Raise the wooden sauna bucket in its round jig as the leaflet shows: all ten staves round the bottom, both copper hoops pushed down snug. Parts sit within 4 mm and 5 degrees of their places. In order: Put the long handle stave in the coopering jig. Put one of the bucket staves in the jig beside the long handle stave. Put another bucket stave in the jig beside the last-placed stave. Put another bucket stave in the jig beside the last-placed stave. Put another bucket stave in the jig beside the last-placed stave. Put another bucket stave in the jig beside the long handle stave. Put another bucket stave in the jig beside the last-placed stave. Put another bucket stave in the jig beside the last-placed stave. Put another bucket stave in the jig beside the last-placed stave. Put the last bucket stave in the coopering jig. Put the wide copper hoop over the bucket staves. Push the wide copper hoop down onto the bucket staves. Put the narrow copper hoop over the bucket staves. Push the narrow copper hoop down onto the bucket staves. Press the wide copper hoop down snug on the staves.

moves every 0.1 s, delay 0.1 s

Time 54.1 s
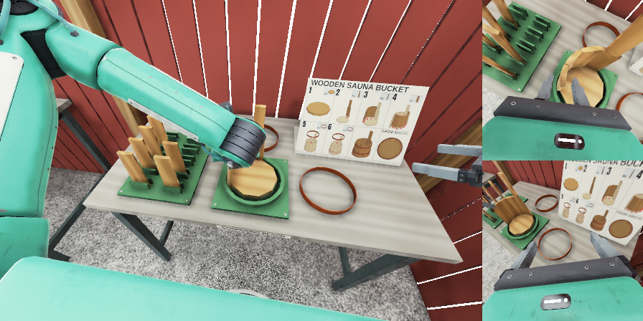C548 R613582332456553572585500552110e661568203 L494600353481578560597506522038e421520338

L491482520500481500500
L488485521500481500500
L484488521500481500500
L479491518500481500500
L474495514501481500500
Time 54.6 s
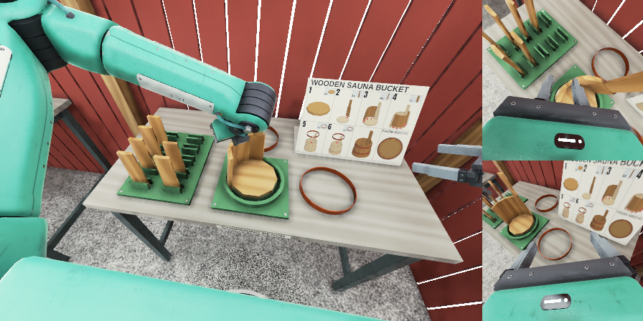C548 R613582332456553572585500552110e661568203 L489592362464578551586506551038e421518338

L470499510501481500500
L469502506500481500500e488502498
L469503503500481500500e489497496
L468504502500480500500e491492494
L469506501500480500500e491493494
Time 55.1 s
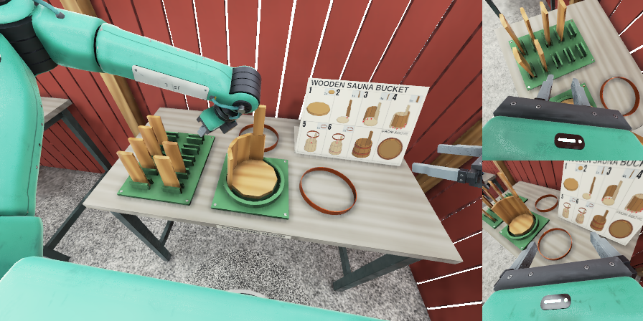C548 R613582332456553572585500552110e661568203 L475592367449578536563506577038e415519336

L469507500501481500500e489499496
L470509498501481500500
L470510497500481500500
L472513497499482500500
L474517498500484500500
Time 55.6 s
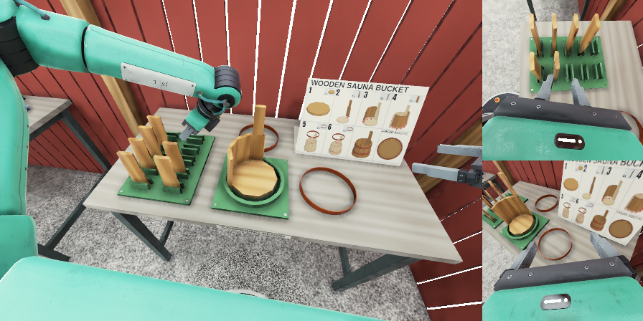C548 R613582332456553572585500552110e661568203 L459596367439578516532506594038e409520334

L481515498500488500500
L489510498
L495504499
hold
hold
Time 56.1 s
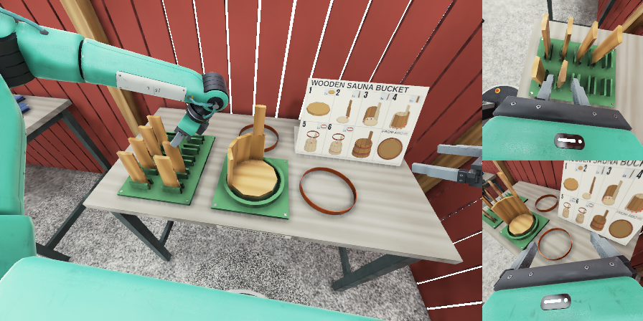C548 R613582332456553572585500552110e661568203 L451602367437578505516506599038e404524334

hold
L492509500
L485518500500499500500
L481522500
L483520501
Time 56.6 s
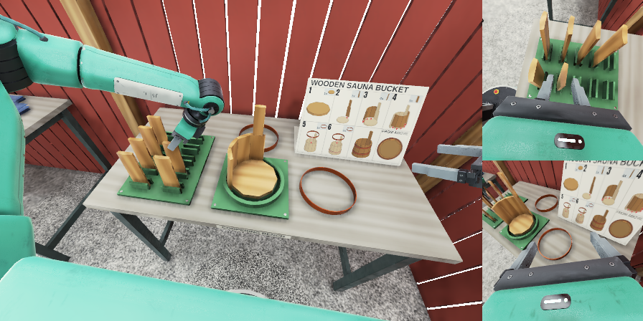C548 R613582332456553572585500552110e661568203 L447607367437578504515506599038e402526334

L486517500
L490513500
L494507500
hold
L499500499
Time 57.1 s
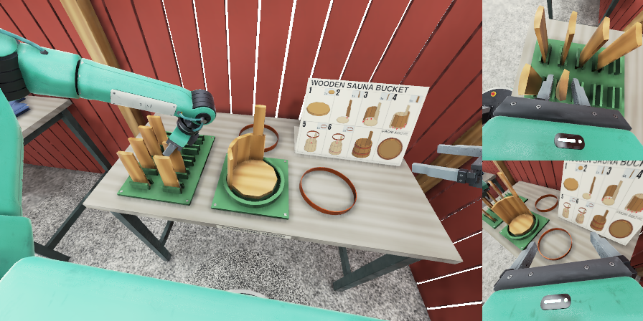C548 R613582332456553572585500552110e661568203 L442613368437578504515506599038e398530334

hold
L500500499500500500462
L500500499
hold
hold
L499498499
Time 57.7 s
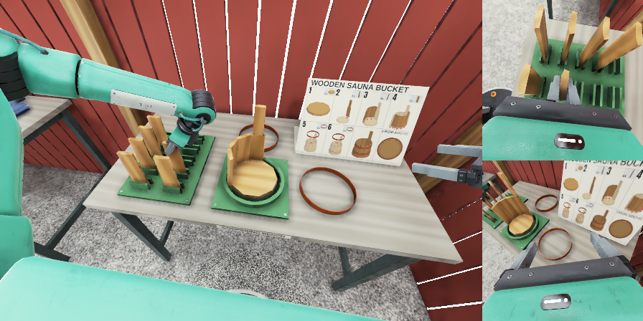C548 R613582332456553572585500552110e661568203 L442613368437578504515506599013e398530334

L499489499e501491497
L500479499
L501473499500501500500
L503473497500502500500
L513476493500506500500
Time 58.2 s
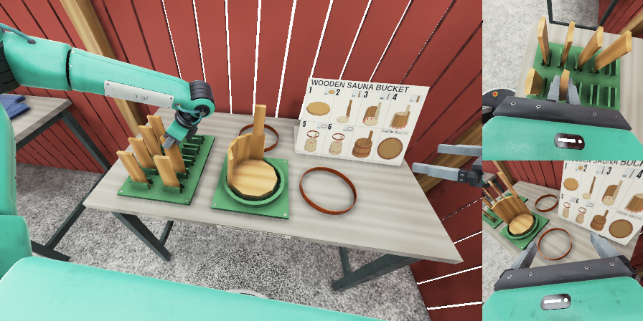C548 R613582332456553572585500552110e661568203 L442606368437578505515507599013e397525332

L524480488500510500500
L536484484500513501500
L543489482500514500500
L547494480500515500500e535489509
L548497479500515500500e538490509
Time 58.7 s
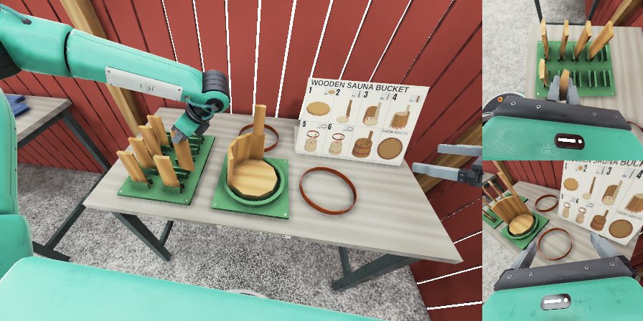C548 R613582332456553572585500552110e661568203 L456596362439577516533507594013e405519333

L549498478500515500500e541490508
L548498478500515499500e545481502
L545499478500515499500e545480499
L542499478500514500500
L537502481500512500500
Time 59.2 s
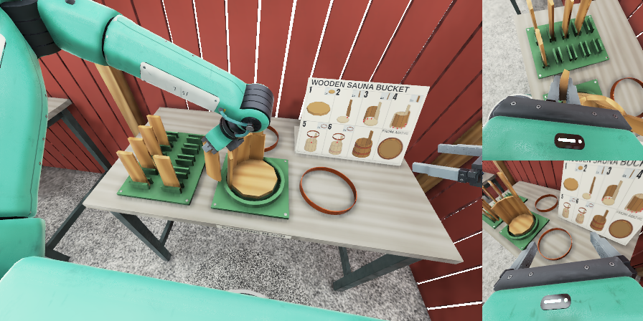C548 R613582332456553572585500552110e661568203 L481595351446578532557506582013e427511335

L531506484500511500500
L520513489500508499500
L510518494500505499500
L502515497
L499508499
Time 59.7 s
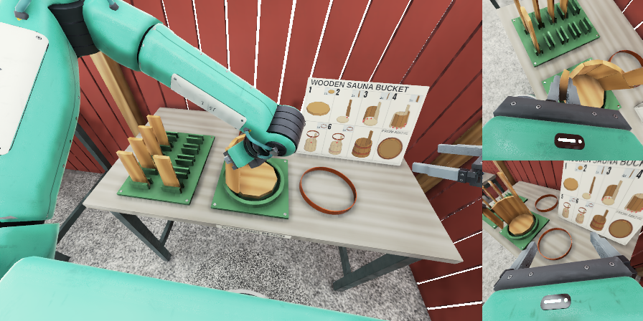C548 R613582332456553572585500552110e661568203 L495599344452578541570506571013e441513337

L499503499
hold
hold
hold
L502504503
L504509506499500500500
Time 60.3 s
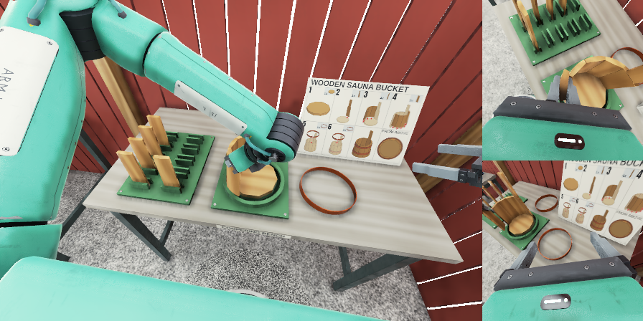C548 R613582332456553572585500552110e661568203 L495602344452578541570506571013e441514338

L504512505
L502511502
L500511500
L499511499
L499511499
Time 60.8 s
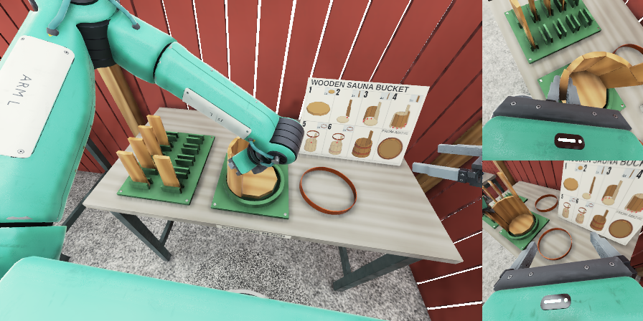C548 R613582332456553572585500552110e661568203 L497607346452578540570507571013e444518340

L499511499
L499511499
L500509500e505503501
L500506500
hold
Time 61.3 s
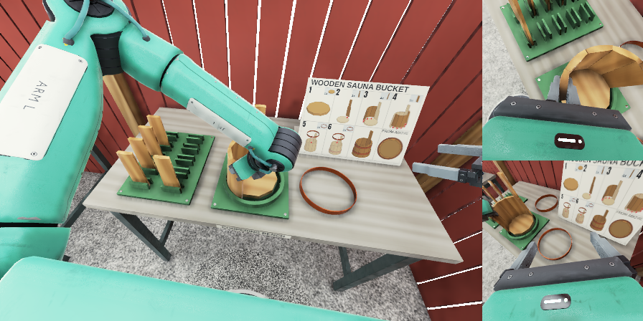C548 R613582332456553572585500552110e661568203 L497613346452578540570506571013e446521341

hold
hold
L499500499500500499525
hold
hold
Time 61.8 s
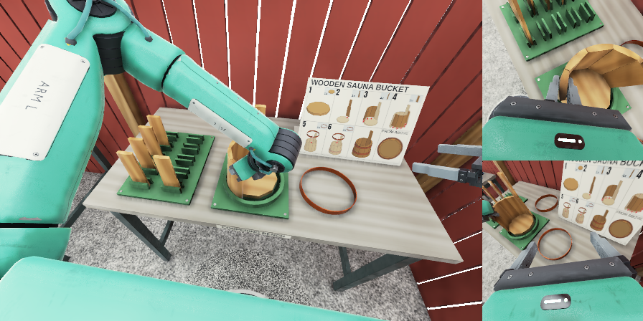C548 R613582332456553572585500552110e661568203 L497613346452578540570506571027e446521341

L499500499
L502494496
L507483492
L511474489
L511471489500502500500
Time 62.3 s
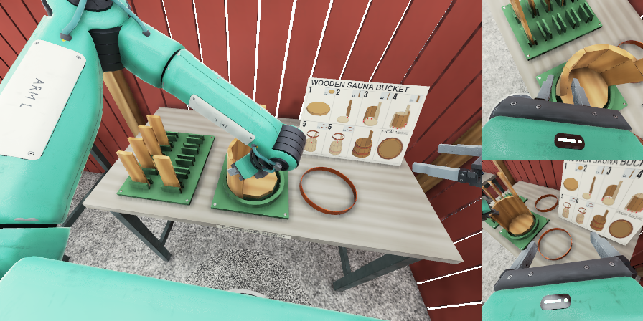C548 R613582332456553572585500552110e661568203 L500608344453578540570506571038e447519340

L505474493501506501500
L496478498501513500500
L488481502501518500500
L484483504501519500500
L483486505501519500500
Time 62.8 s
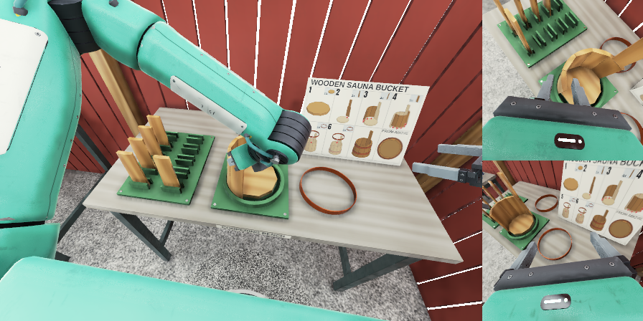C548 R613582332456553572585500552110e661568203 L499596343462578550583505555038e442511336

L483487506501519499500
L481487506501519499500e457491489
L481487506501519499500e455492487
L482488506501520500500
L482488506501519500500
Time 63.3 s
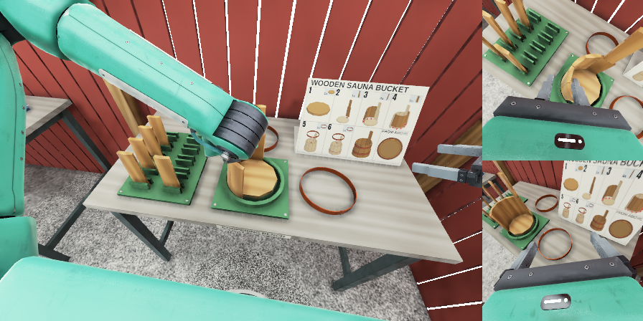C548 R613582332456553572585500552110e661568203 L490589347482577562597503524038e421506331

L481489505501519499500
L481489505501519499500
L481490504501519499500
L481491505500519499500e445514472
L481492505500519499500e446518469
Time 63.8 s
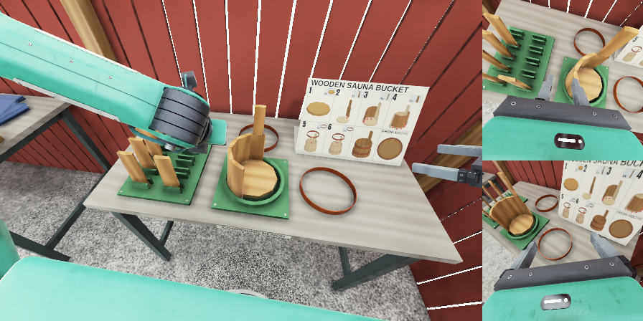C548 R613582332456553572585500552110e661568203 L481584350506576565599502489038e393510322

L481493504501519499500e448522468
L480496503501520498500e449528465
L479499503500520498500
L479501502500519499500
L479503502501519499500
